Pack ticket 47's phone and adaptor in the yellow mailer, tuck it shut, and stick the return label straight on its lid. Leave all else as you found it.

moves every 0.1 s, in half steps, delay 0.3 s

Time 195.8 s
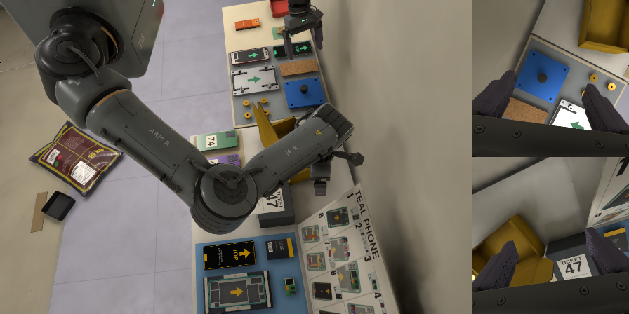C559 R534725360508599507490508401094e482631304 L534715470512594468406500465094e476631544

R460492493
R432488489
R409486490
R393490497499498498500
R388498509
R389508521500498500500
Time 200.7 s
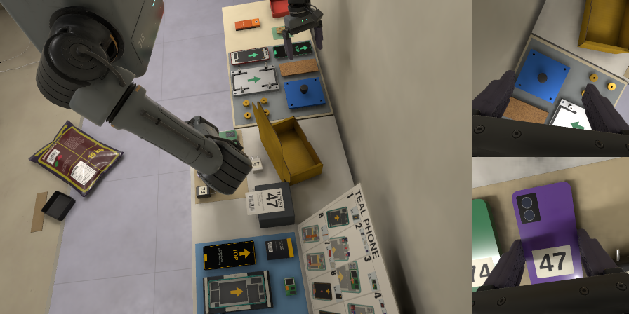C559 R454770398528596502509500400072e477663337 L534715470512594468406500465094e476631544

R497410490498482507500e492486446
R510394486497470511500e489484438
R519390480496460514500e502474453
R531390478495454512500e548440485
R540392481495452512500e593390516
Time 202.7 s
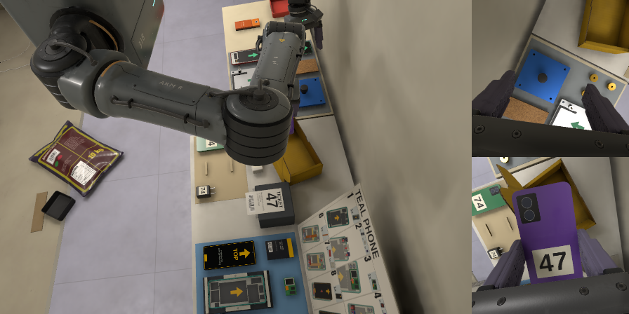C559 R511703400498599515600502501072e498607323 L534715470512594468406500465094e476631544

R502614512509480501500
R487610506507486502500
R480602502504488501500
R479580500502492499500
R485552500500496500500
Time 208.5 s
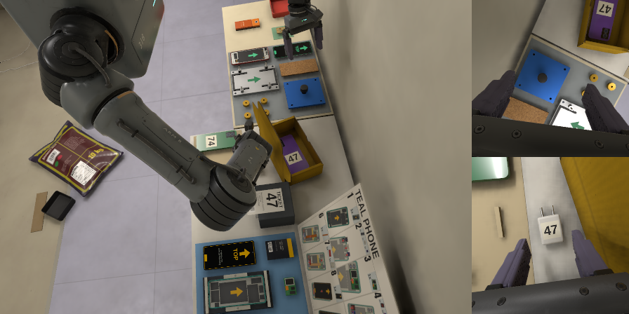C559 R487758392503595533598491517059e480644311 L534715470512594468406500465094e476631544

R498542515
R500540513
R501534510
R500518506
R501504502
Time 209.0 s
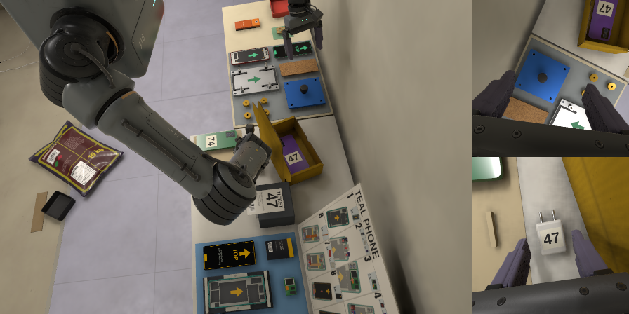C559 R487766395503595532598491516059e480650316 L534715470512594468406500465094e476631544

hold
R500502500500500500460
R500502500500500500460
R500502500500500500460
hold
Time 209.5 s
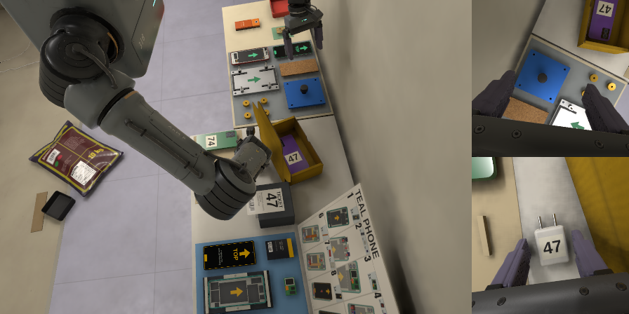C559 R487770396503595532598492516058e479652319 L534715470512594468406500465094e476631544

R501502502499500498460
R500500500499500498460
hold
hold
hold
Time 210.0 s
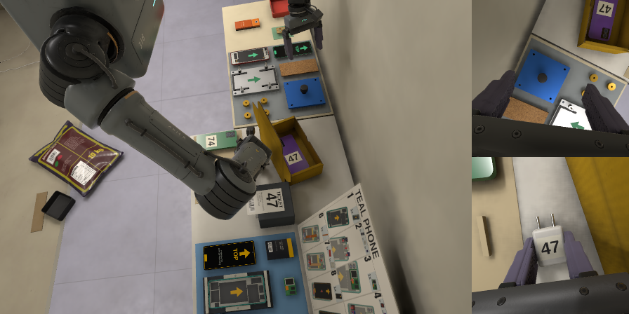C559 R487771397503595532598491517038e479652319 L534715470512594468406500465094e476631544

hold
hold
hold
R501500498
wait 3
R499482496
R499460490
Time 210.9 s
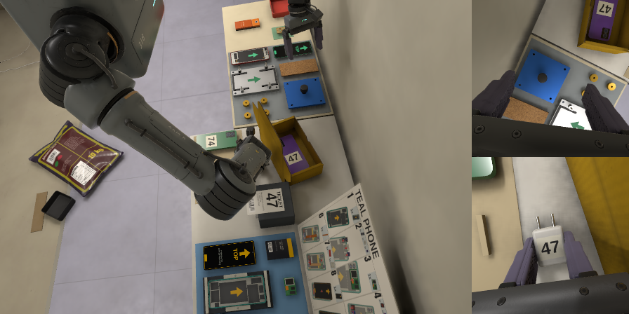C559 R487771396503595532598491516038e479652319 L534715470512594468406500465094e476631544

R497432484500498500500
R492410481
R488396481501496502500
R484390482501494502500e504430453
R489386485501494502500e507426460
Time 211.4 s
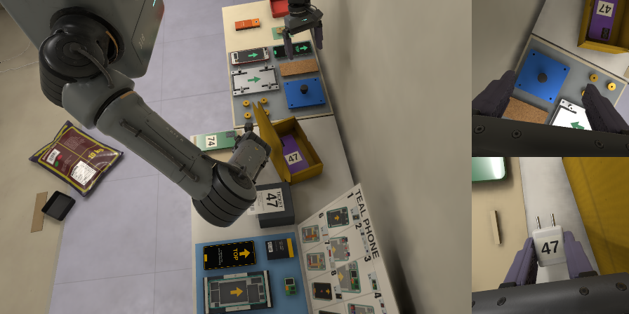C559 R486759394503595532598491517038e480647314 L534715470512594468406500465094e476631544

R498386488499494502500
R510386493499492502500
R524388497501492502500
R540396502499492502500
R557404510499492502500
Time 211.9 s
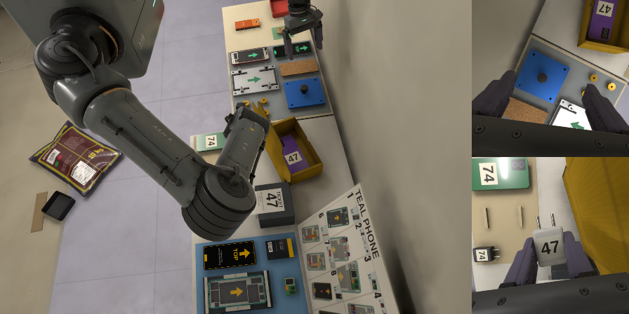C559 R484729389501595532597492522038e481628301 L534715470512594468406500465094e476631544

R579426520499492502500
R596456525501492502500e538458543
R599498530500492500500e539488551
R595536531500494500500e540514561
R575574527500496500500
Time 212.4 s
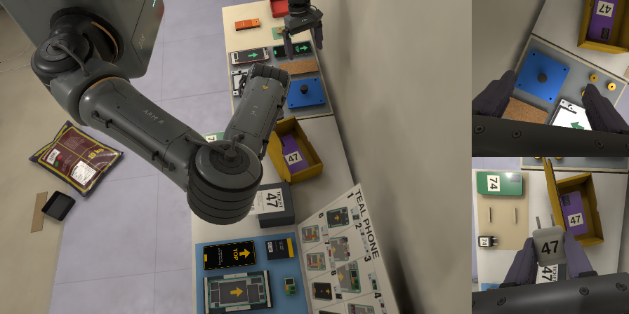C559 R500704392497595532595494530038e486611302 L534715470512594468406500465094e476631544

R556596518
R535610510499498498500
R519616507
R507612504
R500604500
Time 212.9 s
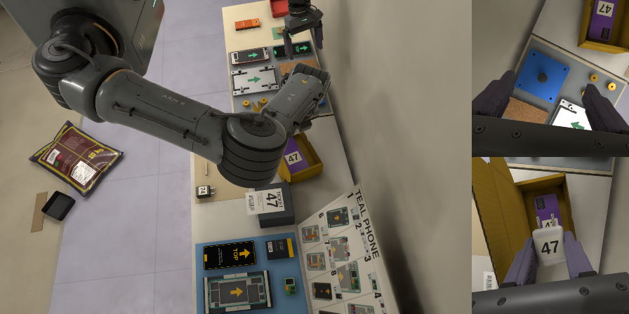C559 R521720399495595532594494534038e495616317 L534715470512594468406500465094e476631544

R495580497500498500500
R496552499
R499526498
hold
hold
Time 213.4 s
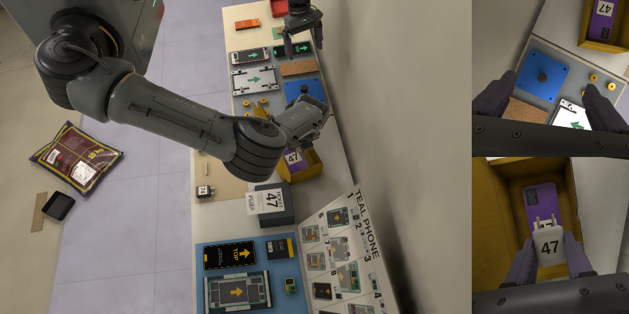C559 R522746400494595531593494535038e495632328 L534715470512594468406500465094e476631544

hold
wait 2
R497510511
R494524521
R491544524
R493558519
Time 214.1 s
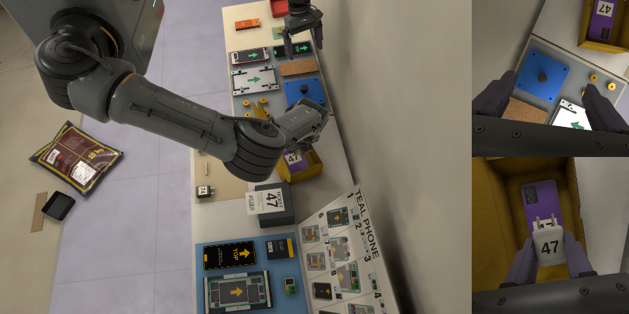C559 R522748399494595531593494535038e495634329 L534715470512594468406500465094e476631544

R495562510
R497558503
R499544498
R502528499500500500514
R502514499
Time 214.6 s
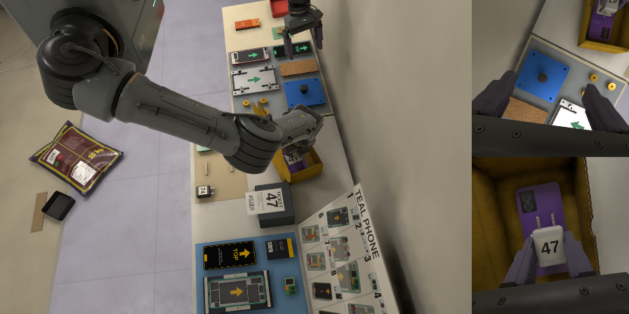C559 R521762404494595531593494535038e493643338 L534715470512594468406500465094e476631544

R500504500
hold
hold
hold
hold
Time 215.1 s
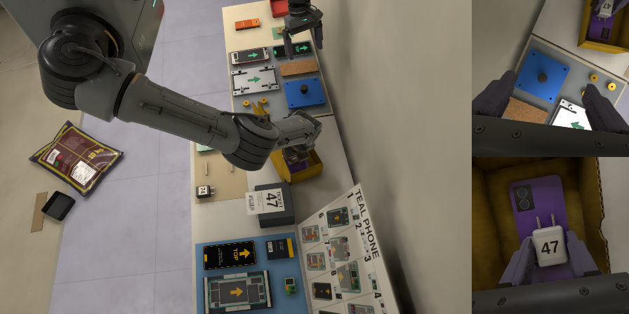C559 R521767404494595531593494535052e492647342 L534715470512594468406500465094e476631544

hold
R499482498 L497510484500500500460
R501462498 L496524466500500500460
R508436485 L493540437500500500460
R511416474500502500500 L490550419
R518412450500504500500 L486558408500500500460
R525420432500504500500 L483562405500500500460
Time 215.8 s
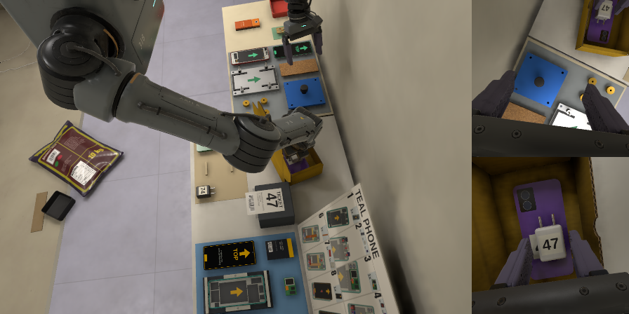C559 R521762404494595531593494535052e493644339 L533718465512594468406500465094e478633542

R527426423501508502500 L483566405
R525426419501512502500 L484566407
R517426418501518502500 L486566412
R506428417501528502500 L489566424
R487436424501542502500 L494554445
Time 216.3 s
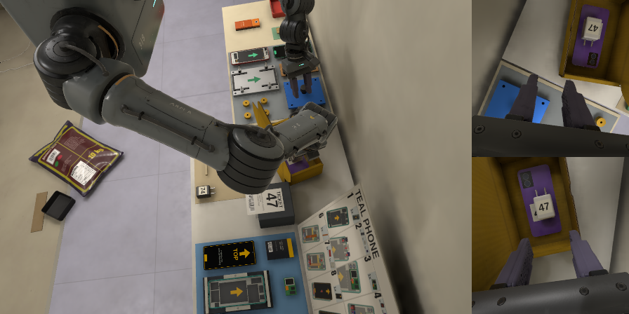C559 R527739387496595532595494530052e494628321 L529735440511594468406500465036e486647526

R467448435501556502500 L496538468
R454468453501564502500 L498520488
R447490470501566502500 L501506498
R445508485502566501500
R443520490502568501500e456520472
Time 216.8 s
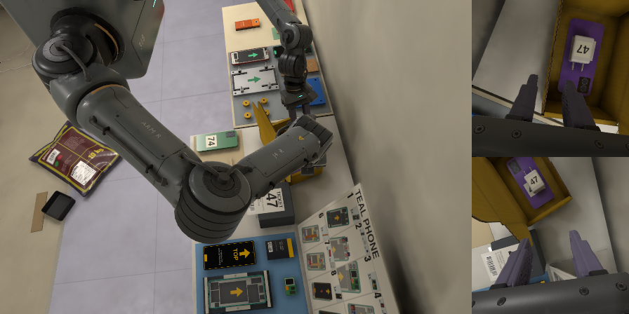C559 R524721367507595531600495491052e481617297 L527750424511594468406500465036e488657510

R445526492502568501500e465522481
R448532495502568501500e471530488
R451536496502568501500e480534496
R455538495504566501500
R460540491504566499500 L500500500
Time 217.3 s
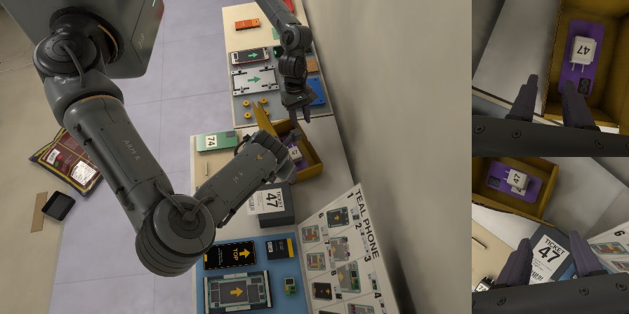C559 R509725363524594523574497433052e467621286 L528750424512594468406500465036e488657509

R464538490502562499500
R473530494502548499500
R484520496500532500500
R493510498500516500500
R498504499
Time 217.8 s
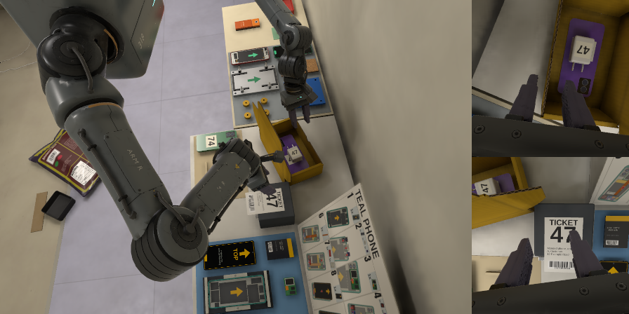C559 R497735361533594508523500403052e462632287 L527750424512594468406500465036e488657509

hold
hold
hold
hold
R501498502
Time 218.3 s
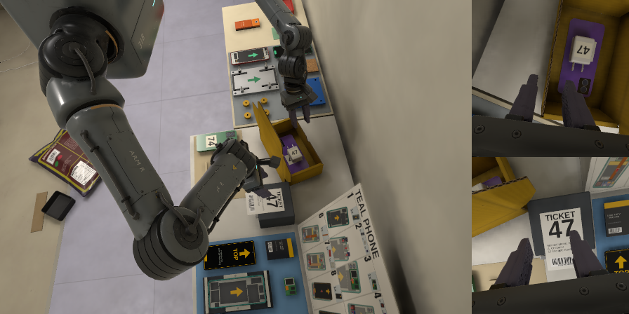C559 R496738360534594504512500401052e461635288 L527750424512594468406500465036e488657509

hold
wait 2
L503512495
L503526491
L503534489
L503536489
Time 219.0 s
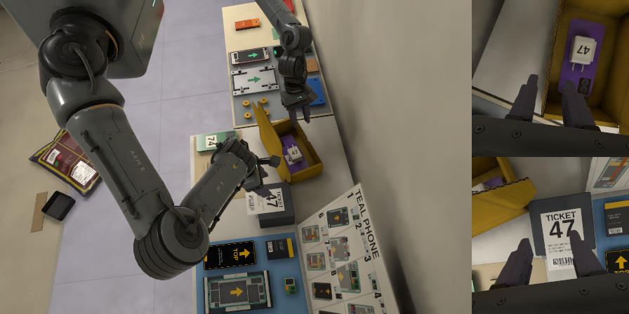C559 R496737361534594504512500401052e461635288 L528750424512594468406500465036e488657509

L505532490
L503526491
L503514495
L499504498
L500500500
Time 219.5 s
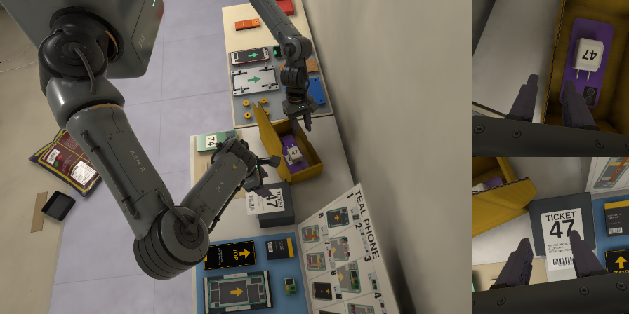C559 R496737361534594504513500401052e461635288 L529759421512594468406500465036e488660503

L500500500499500498464
hold
hold
hold
hold
hold
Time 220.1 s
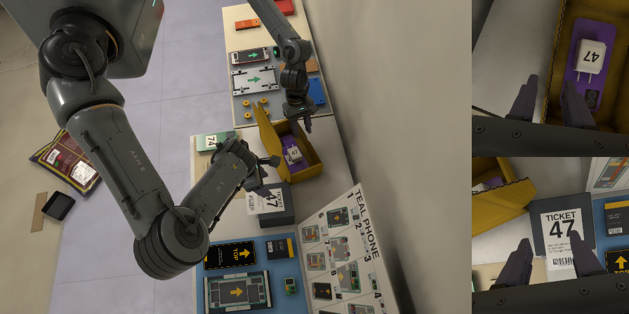C559 R496737361534594504513500401052e461635288 L529760420512594468406500465036e488661502

hold
hold
hold
hold
L491498505501488502504
